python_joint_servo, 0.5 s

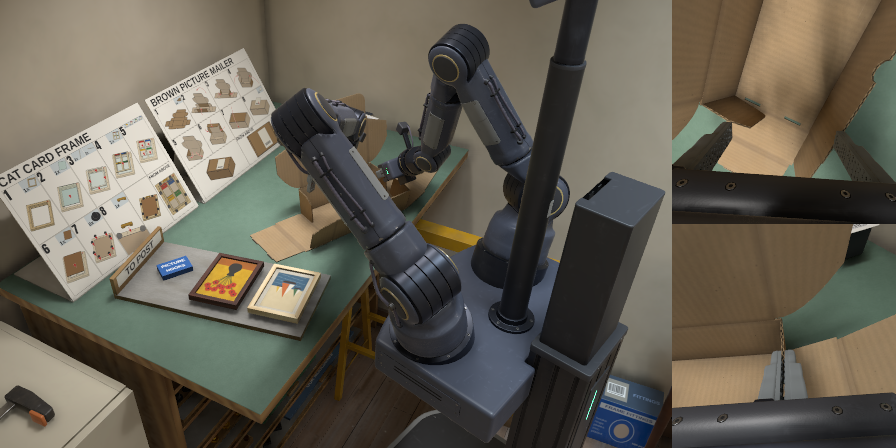R joints -47 47 -56 133 -2 -33 23, 493 -227 945, 77 -15 -62, -19 -98 0, 2. L joints -12 46 31 95 -55 61 -16, 476 -9 976, 20 2 -98, -97 -11 -20, 110. Torso joints 539. Base. Camera -393 897 1803, 56 -59 -58, -73 -68 0
right.servo_j([-0.827, 0.824, -0.972, 2.319, -0.030, -0.580, 0.403])
right.gripper.move(0.002)
left.servo_j([-0.201, 0.801, 0.535, 1.657, -0.958, 1.059, -0.276])
left.gripper.move(0.110)
torso.move(0.539)
base.move(0.000, 0.000, 0.000)

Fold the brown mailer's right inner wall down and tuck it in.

right.servo_j([-0.810, 0.818, -0.957, 2.304, -0.053, -0.540, 0.406])
right.gripper.move(0.000)
left.servo_j([-0.143, 0.952, 0.566, 1.412, -0.811, 1.217, -0.488])
torso.move(0.538)
